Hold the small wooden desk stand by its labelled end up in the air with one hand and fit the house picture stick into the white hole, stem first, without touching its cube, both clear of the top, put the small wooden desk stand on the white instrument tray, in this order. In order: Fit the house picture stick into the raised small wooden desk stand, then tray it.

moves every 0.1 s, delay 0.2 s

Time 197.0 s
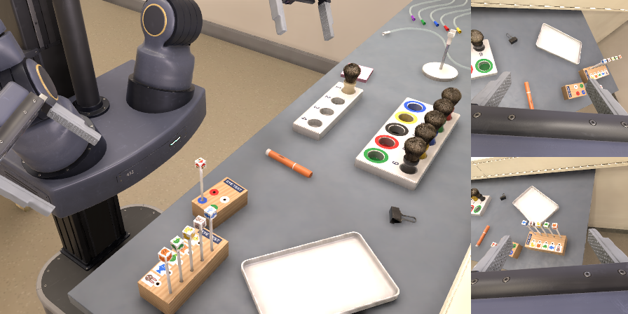C539 R448602368579560487468522408110e376531440 L535598463515566426416469455110e464533545

hold
R501500502500499500500 L498503498500503499500
R504500506499497500492 L494508494499507498500
R508501510498494500500 L491513490499511497500
R510502512498492501484 L489517487499515496500
R511502514497491501500 L487520485499518496500
R512502516497490501491 L487521485499519495495
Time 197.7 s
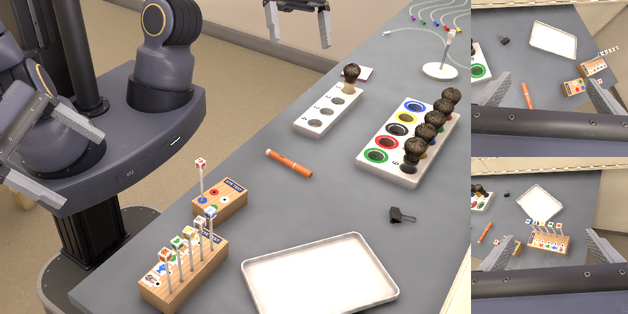C539 R450603371580560491474520406096e375532440 L533602460508565424410472466110e467533544

R512502517497490500500 L487519486498518495500
R512503517497490500492 L487519487498518495497
R513503517497489501500 L487519487499518495500
R513502517497489501491 L487520487499518495497
R512502516497490500500 L487519487498518496500
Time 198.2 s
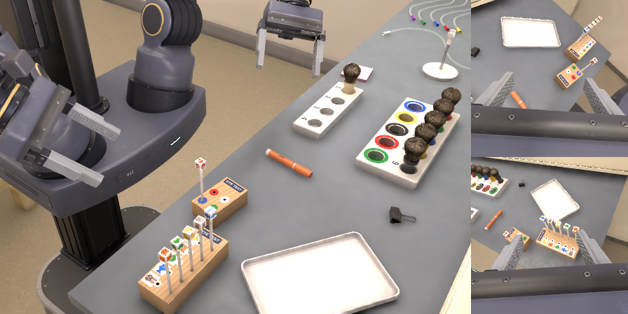C539 R457604379579561502492514401077e374532437 L526613452487563423402480500102e480531535

R512502517497489500492 L487519487498518496497
R512502517497489501500 L487519487499518495500
R512502517497490501492 L487519488499518495497
R512503518497490500500 L487521488499518495500
R512503518497489500491 L487523488499518495500
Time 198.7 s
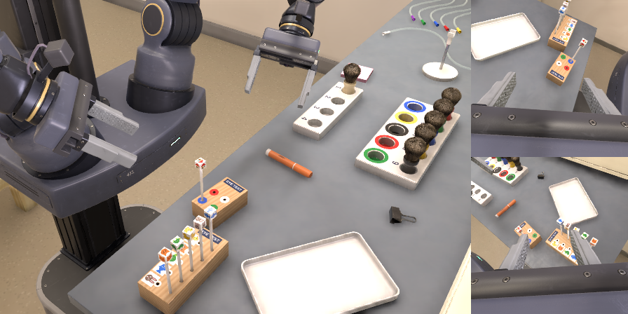C539 R464606388577563514512508401054e373532432 L519624445467563430406489534093e493531522

R512502517497489501500 L486526487498518495500
R511502516497490501493 L485532485498518496495
R510502515497491500500 L484539485499515496500
R509501513497492500500 L485542486499511497500
R507501512498493500500 L487539489499507498500
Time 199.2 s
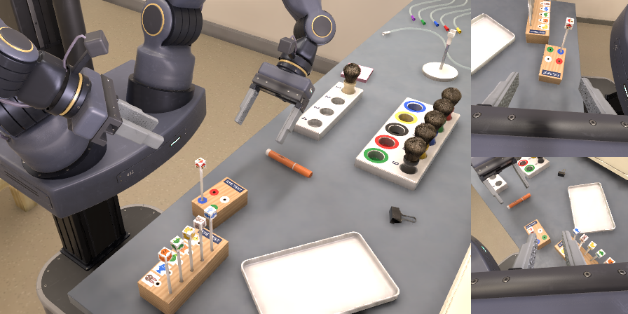C539 R471607397572565525531503405036e375531425 L511639437450565442423498563088e508537507

R505501509499495500500 L491531492
R503500506499497500500 L495518496
L497508499
hold
hold
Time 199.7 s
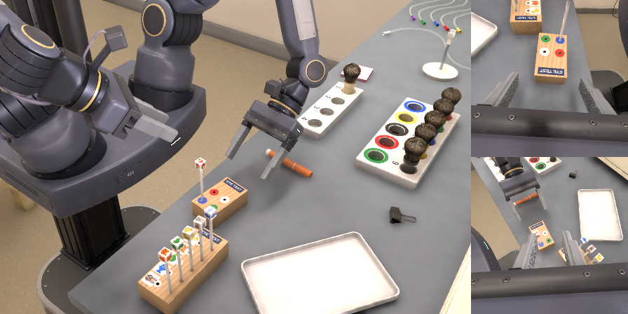C539 R475608402569566530540500408036e376531421 L506656432447565446428500570088e520547495

L500499501
hold
hold
R499499501 L500498501
hold
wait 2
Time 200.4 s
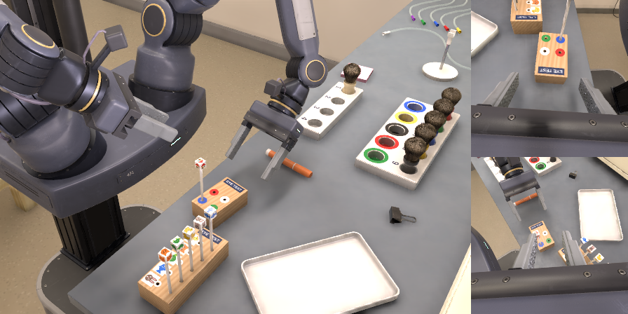C539 R475608402569566530540500408036e376531421 L507655432447565446428500570088e520547495

L493508495
L488518490
L484524487
L483525486
L485522488
L489517491
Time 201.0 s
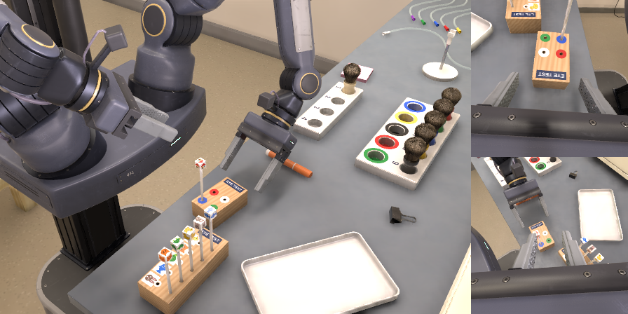C539 R475608402569566530540500408036e376531421 L502662429447565446428500570088e524552490

L493509495
hold
hold
L500499501500500500460
L500499501500500500460
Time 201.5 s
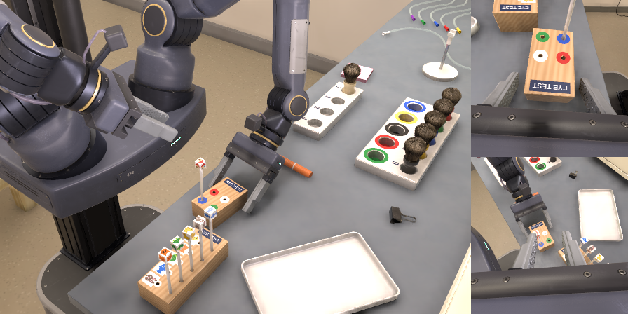C539 R475608402569566530540500408036e376531421 L497669424447565446428500570088e528559486

L500499501500500500460
hold
L499500500
L499500500500500499460
L499499500500500499460
L500499501500500500490
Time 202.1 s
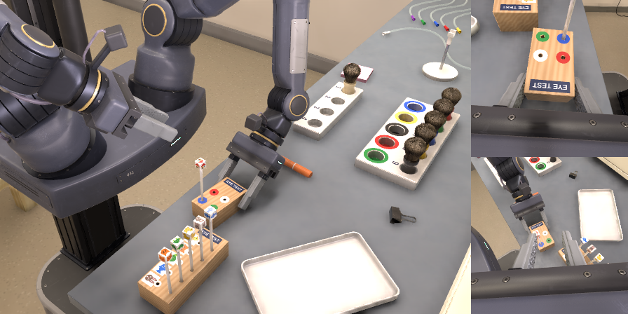C539 R475608402569566530540500408036e376531421 L497669424447565446428500570060e528559486

L500500501500500500490
L499500501500500500490
hold
L499499500
hold
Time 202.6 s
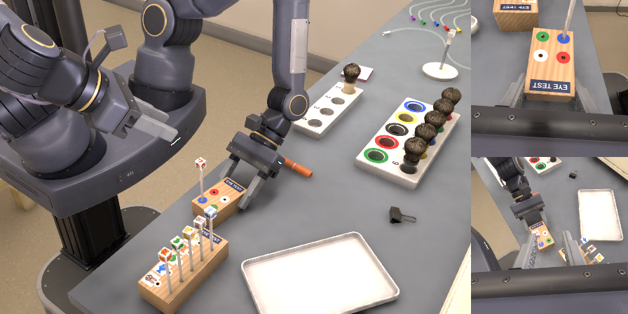C539 R475608402569566530540500408036e376531421 L497670424447565446428500569060e528559486

hold
hold
R504504503 L500491501
R510510505 L500480500
R515516508 L502470498500498500500
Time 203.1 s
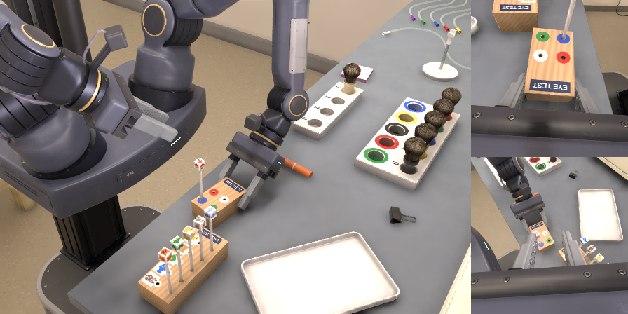C539 R475608402569566530539500408036e376531421 L497669424448566446428500570060e528558485

R518519509 L505465496500494500500
R518519509 L510463494500491500500
R517517509 L512463493499488500500
R514514508 L511468492499488500500
R510510506 L509476494500491500500
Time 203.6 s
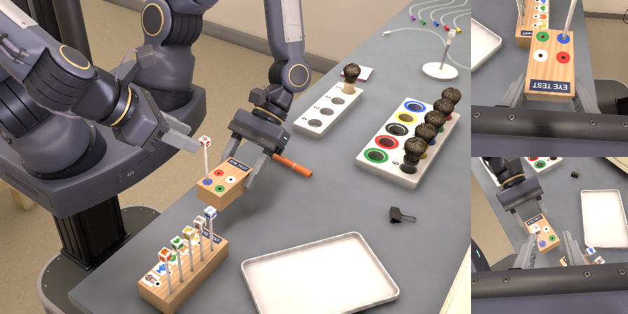C539 R484618406569566530540500408036e384530409 L501652422454566441421500562060e518546492

R505505503 L505487497500495501500
R501501501
hold
hold
hold
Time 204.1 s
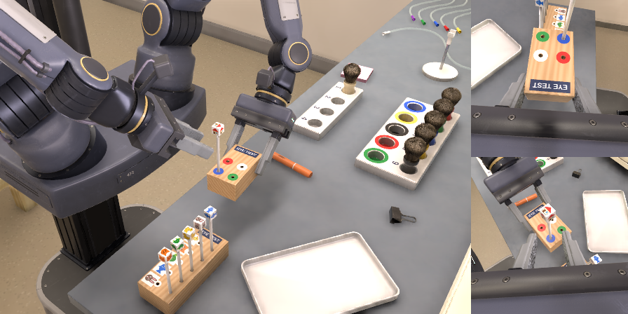C539 R488621407569566530540500408036e390531403 L504644420460566436415499552060e511540497

hold
hold
hold
L499499500
hold
hold
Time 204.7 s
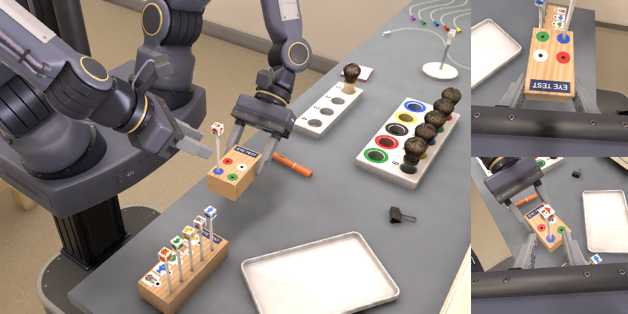C539 R488621407569566530540500408036e390531403 L504644420460566436415499552060e511540497

hold
R506506504
R513513507
R517517508
R518517509
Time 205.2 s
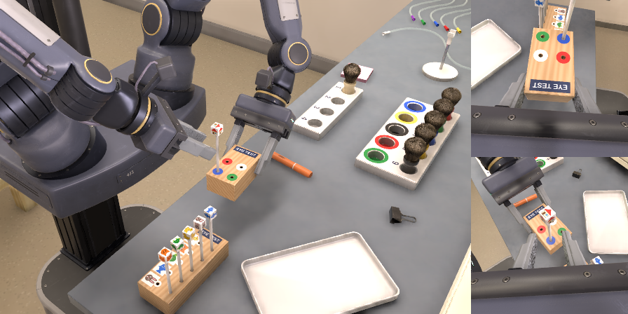C539 R490623408569566530540500408036e392531401 L504644420460566436415500552060e512540497

R516515508500500500500
R511511506
R505506504 L499499501
hold
hold
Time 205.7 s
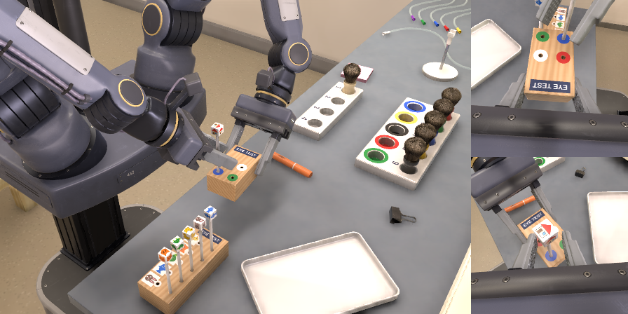C539 R498631412569566530540500408036e404535389 L504644420460566436415500552060e511540497

R499499501500500500464
hold
hold
hold
hold
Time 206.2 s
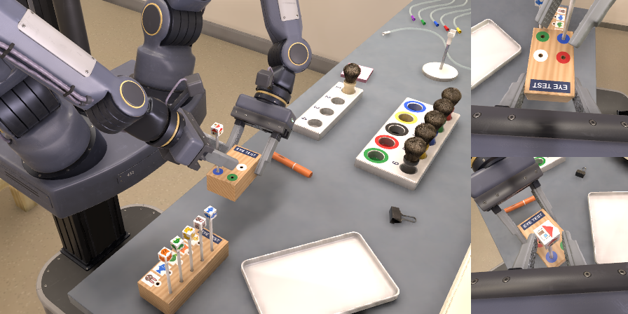C539 R498632412569566530540500408032e405535388 L504644420460566436415500552060e512540497

hold
hold
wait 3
R500491500
R500483500
R499478501
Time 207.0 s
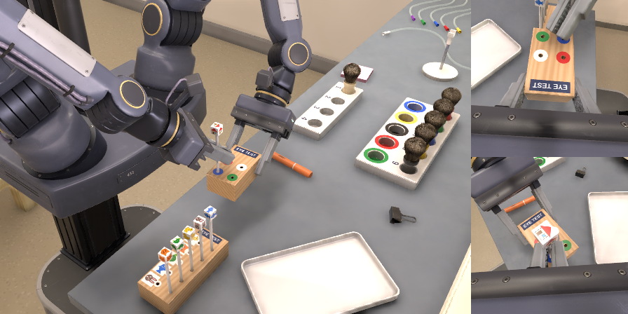C539 R498631412569566530540500408004e405535388 L504644420460566436415499552060e512540497

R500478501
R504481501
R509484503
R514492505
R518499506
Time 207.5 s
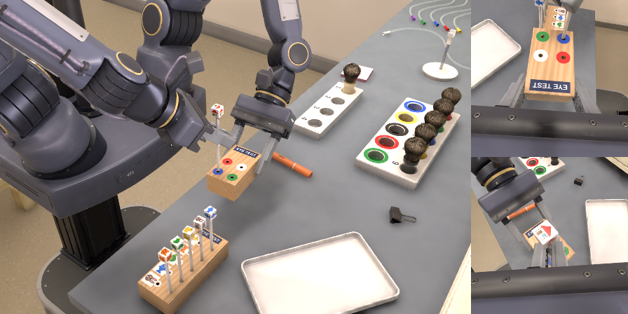C539 R499621412569566530540500408004e399532397 L504644420460566436415500552060e512540497

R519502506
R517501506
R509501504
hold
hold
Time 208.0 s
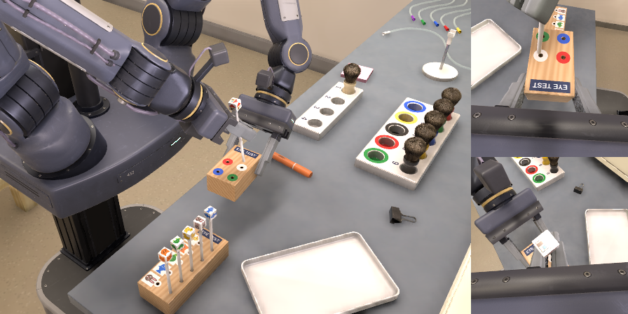C539 R508620415569566530540500408004e407532395 L504644420460566436415499552060e512540497

hold
hold
R499501501499500504500
R498502500497500507500
R498503500496500508500
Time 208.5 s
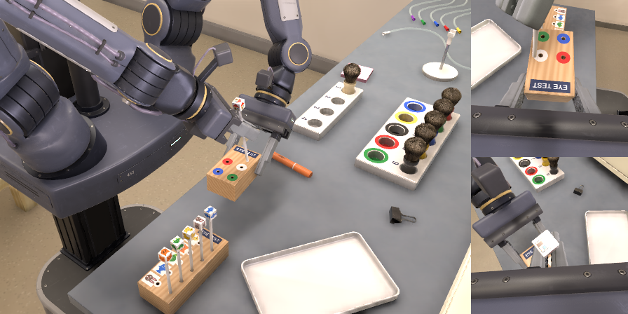C539 R509621415567568530540501408004e408532395 L504644420460566436415500552060e512540497

R498503500496500508500
R498501500497500506500
hold
hold
hold
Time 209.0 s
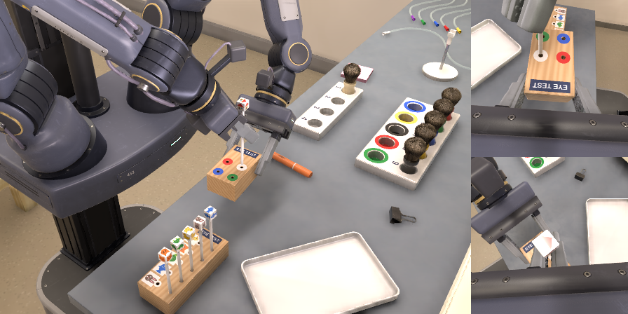C539 R508622415559577526540500408004e411530400 L504644420460566436415499552060e512540497

R500501500
R500503500
R499503500
hold
R499500501
hold
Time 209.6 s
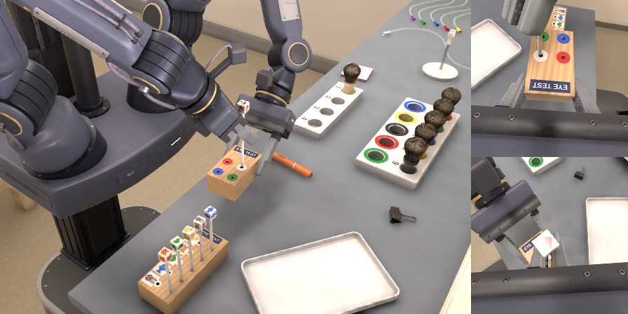C539 R508623414559576526540500408004e411531400 L504644420460566436415499552060e512540497

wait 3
R499501501
R499502501
R499502500
R499502500
R499503500
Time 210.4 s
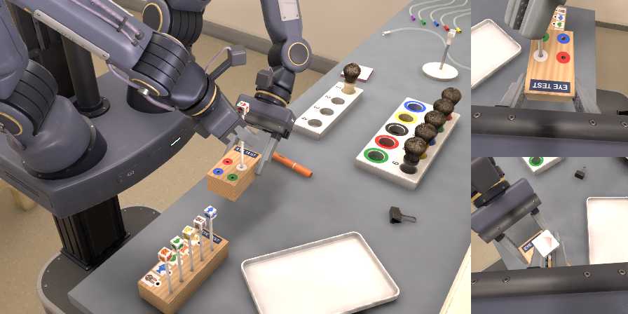C539 R508624415559576526540500408004e412531400 L504644420460566436415500552060e512540497

R499505500
R499505501
R499504501
R499505500
R499505500
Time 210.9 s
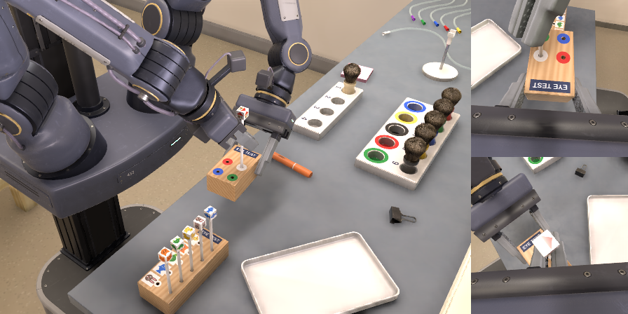C539 R508626414559576526540500408004e413531399 L504644420460566436415499552060e512540497

R499505500
R499505501
R499505501
R499505500
R499505500
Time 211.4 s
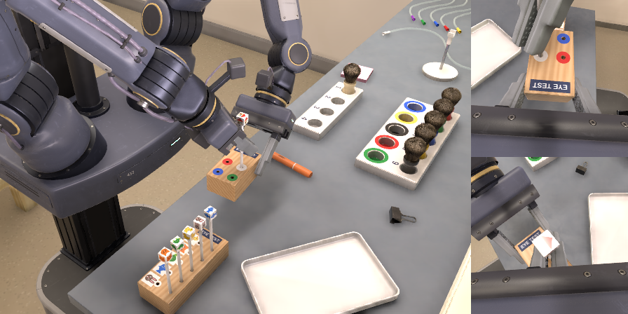C539 R508629414559576526540500408004e415532397 L504644420460566436415499552060e512540497

R499505500
R499505501
R499505501
hold
R499501500
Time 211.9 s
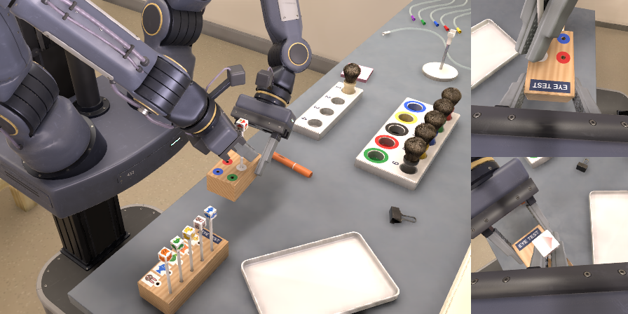C539 R508632415559576526540500408004e417533395 L504645420460566436415499552060e512540497

hold
hold
R499499501
hold
hold
L500498501499500500500
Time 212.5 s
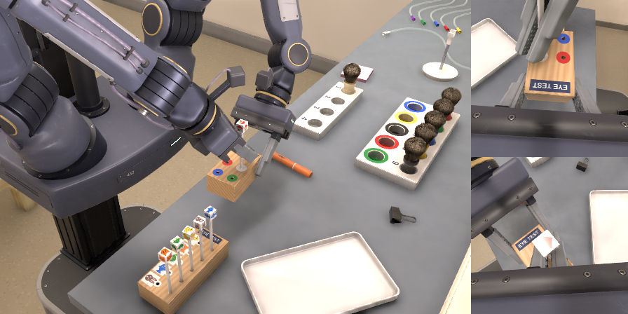C539 R508632415559576526540500408004e417533395 L504645420460566436415499552060e511540497

hold
hold
hold
hold
R499500500500500500531
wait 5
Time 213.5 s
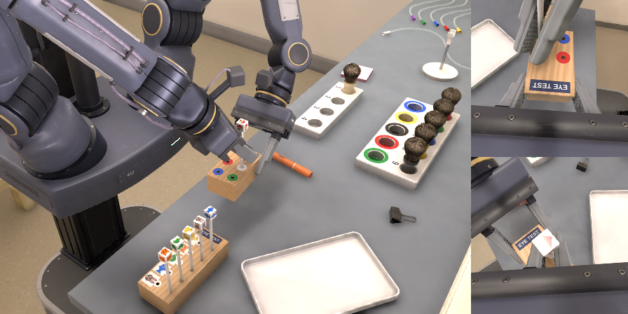C539 R508633414559576526540501408018e417533395 L504644420460566436415500553060e512540497

R499498501
R493491498
R485481493
R476471489
R470465487500501499500 L499499500
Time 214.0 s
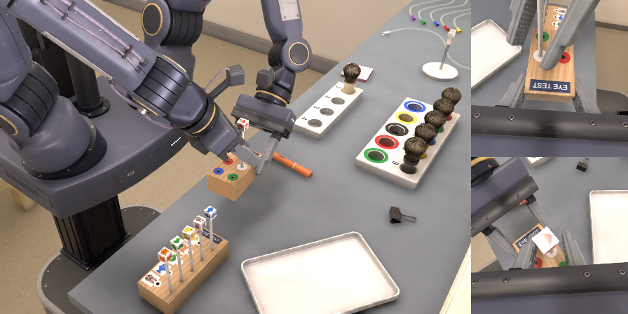C539 R507631414559576526540501408035e415533396 L504644420460566436415500552060e512540498

R466466483500504498500 L501499497500498500500
R463470477501508496500 L505499493500495500500
R462477474502511495500 L509499488500491500500
R462481472502513494500 L513498483499487500500
R468486476502512494500 L516498480499485500500
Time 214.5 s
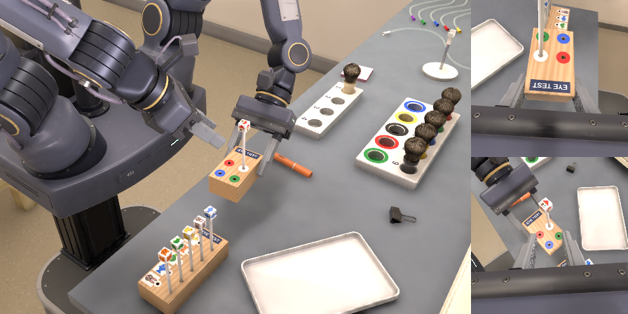C539 R491615405564574523534500406035e388531405 L505644418463566435413499549060e512540497

R474489481501510495500 L519498478499483500500
R485494488500506497500 L520498476499482500500
R494497496500503499500 L520498477500482500500
L520498478500482500500
L519498478499482500500
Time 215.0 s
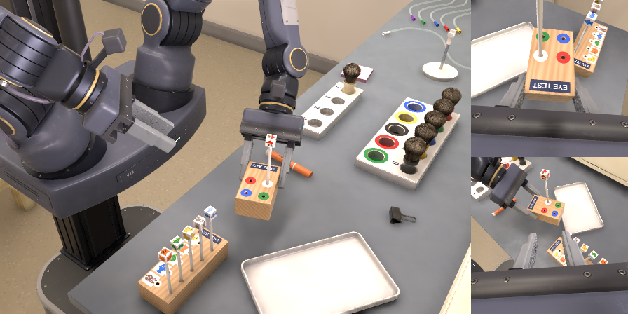C539 R476607394574567511516500401035e368535416 L514644407482565426403500523060e514542495

L519500478499482500500
L520502478500482499500
L523508475500482499500
L524515473499482499500
L522525475499486499500
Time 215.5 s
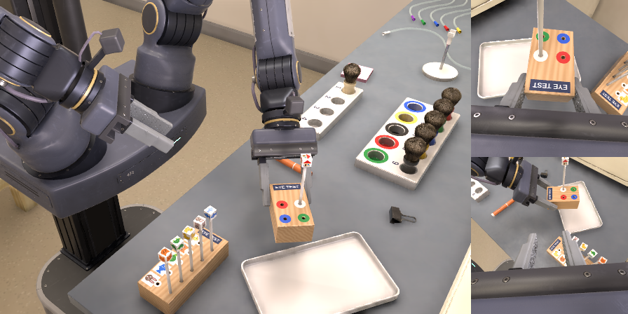C539 R476607394574567511515500401035e367535416 L524645394507566425401499489060e509543483

L517531480499492499500
L513531486499496499500
L508524492
L504514496
L501505499
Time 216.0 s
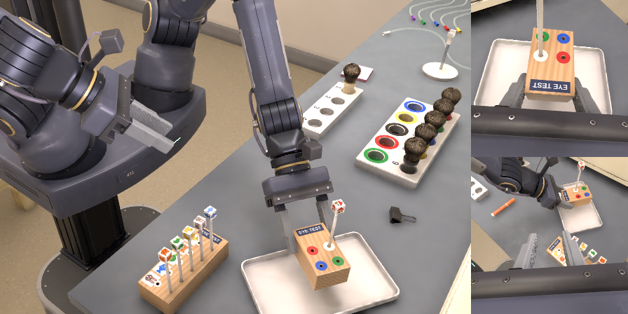C539 R476607394574567511515500401035e367535416 L535659382523565428405499469060e501553459

L500500501500500500500
hold
R500500501
hold
hold
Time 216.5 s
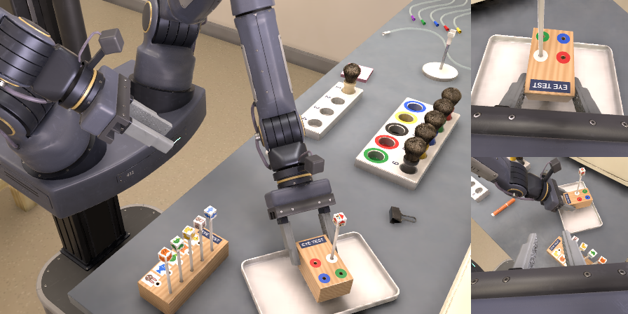C539 R476607394574567511515500401035e367535416 L536663381523566428405500469060e502556455

L500497501
hold
hold
L500504501
L500510501
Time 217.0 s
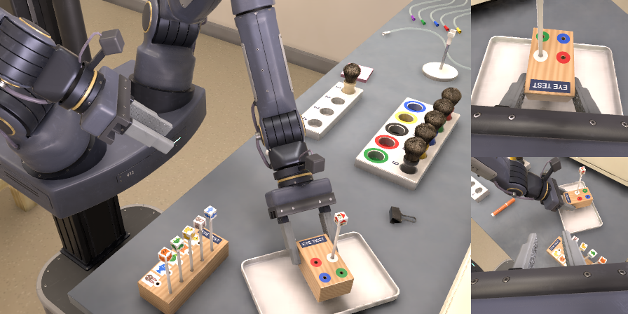C539 R476608394574567511515500401035e367535416 L536663381523565428405500469060e502556456

L500511501
L500509501
L499506501
L499505501
hold
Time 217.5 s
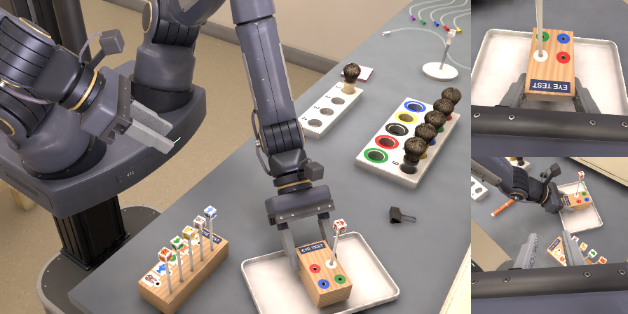C539 R476608394574567511515500401035e367535416 L536667380523565428405499469060e503559453

L500501502
hold
hold
L500499501
hold
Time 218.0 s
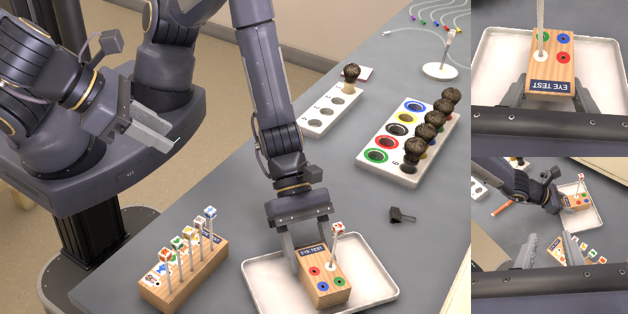C539 R476608394574567511515500401035e367535416 L536668380523565428405500469060e502560452

hold
hold
L499499501500500500519
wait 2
L500499501
hold
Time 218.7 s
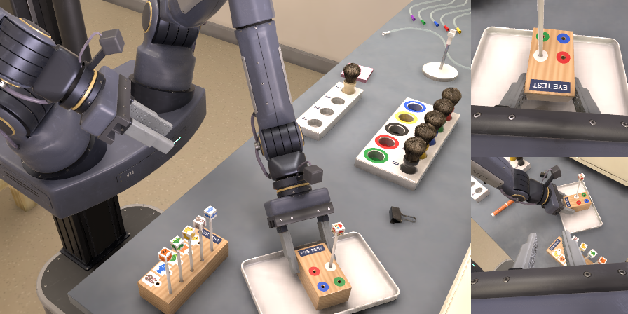C539 R476608394574567511515500401035e367535416 L536668380523565428405500469060e502560452

hold
hold
hold
L499496504
L496489511
L494480519
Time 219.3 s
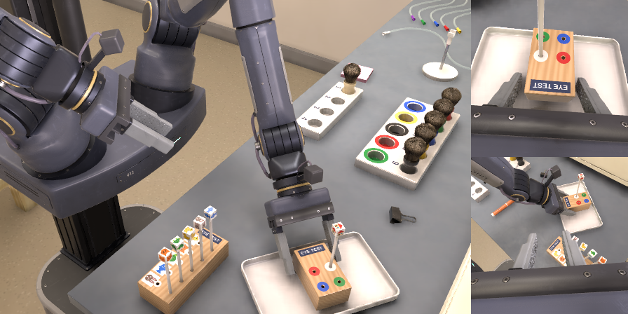C539 R476608394574567511515500401035e367535416 L536668380523565428405500469079e502560452

L492471523
L491465525
L491463525
L492463524
L493464522
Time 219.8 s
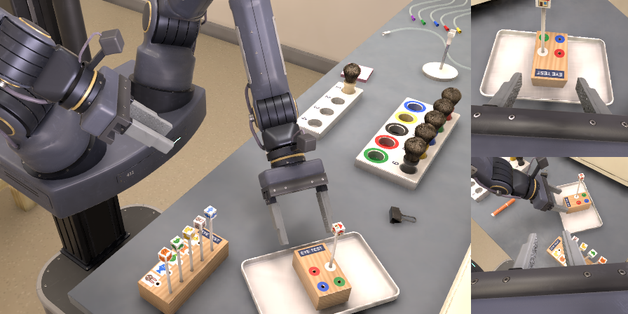C539 R476608394574567511515500401035e367535416 L533656390524565428405500469079e499548462

L493468519
L494473516
L496482511
hold
hold
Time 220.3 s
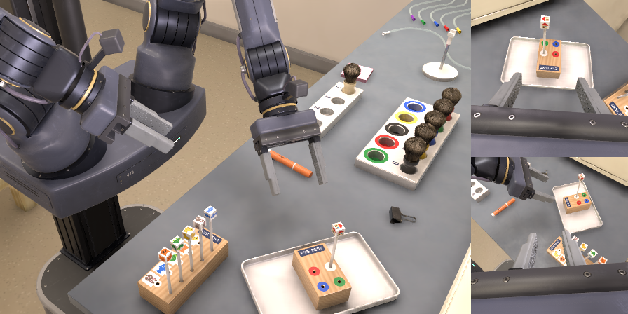C539 R476608394574567511515500401035e367535416 L529639401523565428405500469079e495536482

hold
L499499501
hold
hold
hold
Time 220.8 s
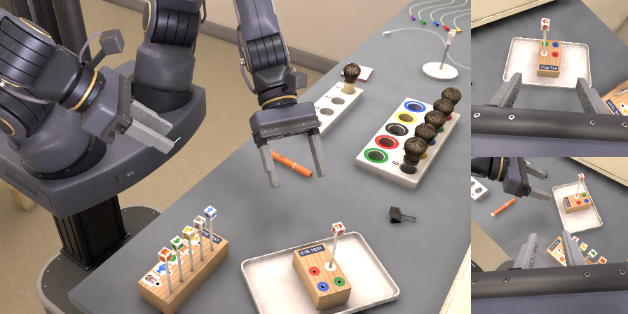C539 R476608394574567511515500401035e367535416 L529637402523566428405500469079e495535485

hold
hold
hold
hold
hold
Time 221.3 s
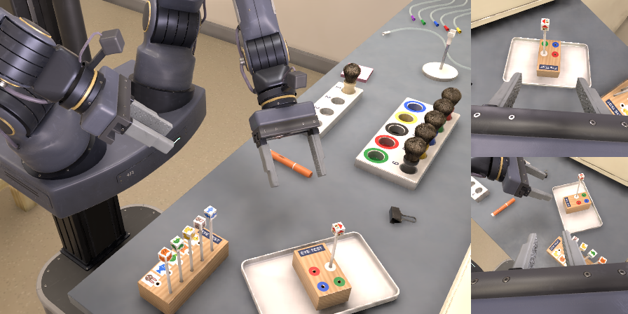C539 R476608394574567511515500401035e367535416 L529637402523565428405500469079e495535485

hold
hold
hold
hold
hold
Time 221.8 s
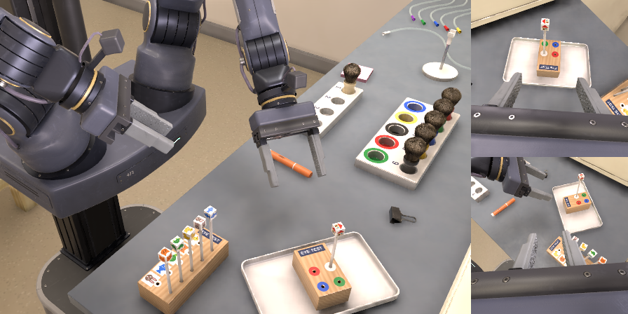C539 R476608394574567511515500401035e367535416 L529637402523565428405500469079e495535485

done
